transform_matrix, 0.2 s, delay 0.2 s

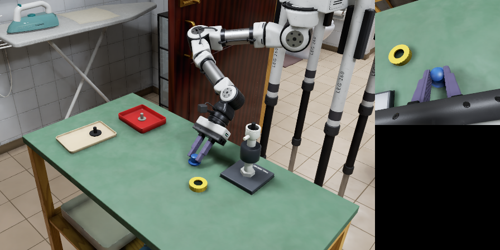R 752 57 28, 74 8 -67, 11 -99 0, 24. Base. Camera 1399 798 732, -55 -66 -51, -78 63 2
matrix: 0.666 0.111 0.737 0.752 0.075 -0.994 0.082 0.057 0.742 0.000 -0.670 0.028; gripper: 0.024
base: 0.000 0.000 0.000

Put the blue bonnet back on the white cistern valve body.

matrix: 0.664 0.137 0.735 0.751 0.092 -0.991 0.101 0.058 0.742 0.000 -0.670 0.055; gripper: 0.000
